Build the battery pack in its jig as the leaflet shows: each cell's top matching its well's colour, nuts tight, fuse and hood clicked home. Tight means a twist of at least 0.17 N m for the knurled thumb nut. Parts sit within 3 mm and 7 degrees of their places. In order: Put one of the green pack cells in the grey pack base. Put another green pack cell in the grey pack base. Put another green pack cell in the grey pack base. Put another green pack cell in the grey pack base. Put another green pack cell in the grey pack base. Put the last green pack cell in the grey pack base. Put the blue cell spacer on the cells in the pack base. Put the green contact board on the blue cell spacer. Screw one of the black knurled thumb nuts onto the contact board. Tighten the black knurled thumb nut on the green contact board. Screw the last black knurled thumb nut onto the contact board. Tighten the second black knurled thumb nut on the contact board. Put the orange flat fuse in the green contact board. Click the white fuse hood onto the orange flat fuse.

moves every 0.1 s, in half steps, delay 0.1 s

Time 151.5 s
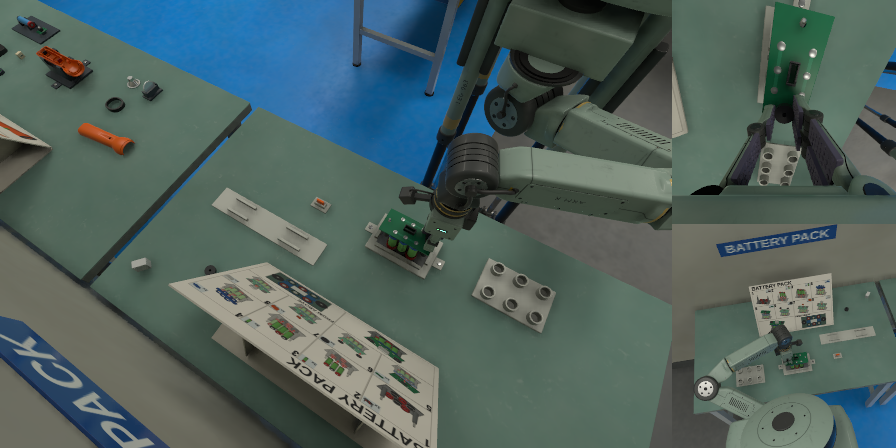C563 R542664325500600501546499589022e631611315

R500500500500626500500e494526488
R500500500500626500500e497502498
R500500500500626500500e497504498
R500500500500626500500e497496501
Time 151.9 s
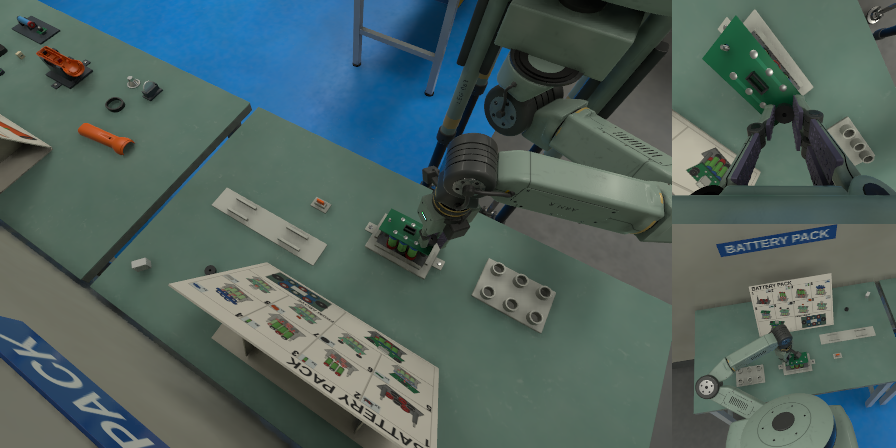C563 R542664325501600501598499518022e630618312

R500500500500624500500e498502499
R500500500499624502500e503498502
R500500500499628502500e499500502
R500500500500626500500e498502499
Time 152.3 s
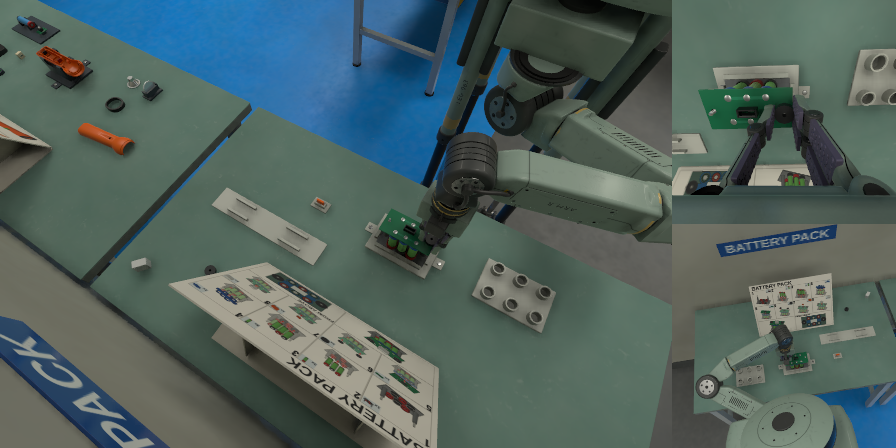C563 R542664325501600500576500435022e629618312

R500500500498626499500
R502500501499618502500e492542487
R500500500499576502500
R500500500500530500500
